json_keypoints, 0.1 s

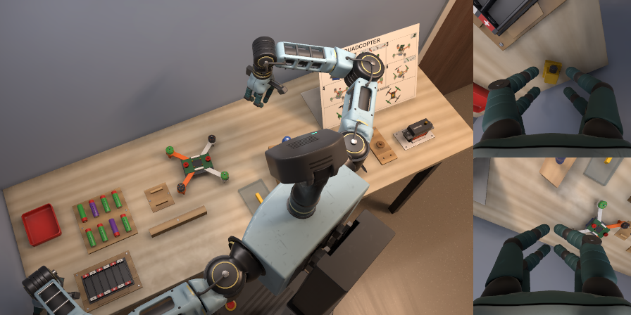R 423 -279 270, 0 0 -100, -11 99 0, 5, tips 19 -11 131, 19 10 131, -19 10 131, -19 -11 131. L 459 573 64, 17 12 -98, -61 79 0, 39, tips 18 28 131, 19 -27 131, -19 -28 131, -19 27 131. Base. Camera -105 427 1477, 31 -36 -88, -72 -69 3
{"right": {"points": [422.3, -278.6, 390.4, 423.8, -291.2, 270.4, 421.2, -266.2, 270.4], "thumb": [18.9, -10.8, 130.8], "index": [18.6, 10.5, 131.1], "middle": [-18.6, 10.4, 131.0], "ring": [-18.6, -10.7, 131.1]}, "left": {"points": [439.4, 557.8, 181.4, 441.2, 595.8, 63.9, 477.2, 549.3, 64.1], "thumb": [18.5, 27.6, 131.3], "index": [18.6, -27.4, 130.9], "middle": [-18.6, -27.6, 131.2], "ring": [-18.6, 27.4, 131.1]}, "base": [0.0, 0.0, 0.000]}

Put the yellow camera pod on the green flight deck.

{"right": {"points": [422.2, -278.7, 390.5, 423.8, -291.5, 270.5, 421.0, -265.9, 270.5], "thumb": [18.9, -10.9, 130.8], "index": [18.6, 10.8, 131.2], "middle": [-18.6, 10.1, 131.7], "ring": [-18.6, -10.3, 131.7]}, "left": {"points": [439.3, 555.8, 176.5, 441.2, 593.8, 58.9, 477.0, 547.4, 59.2], "thumb": [18.5, 27.1, 131.2], "index": [18.6, -27.5, 130.8], "middle": [-18.6, -27.7, 131.2], "ring": [-18.6, 27.5, 131.0]}}
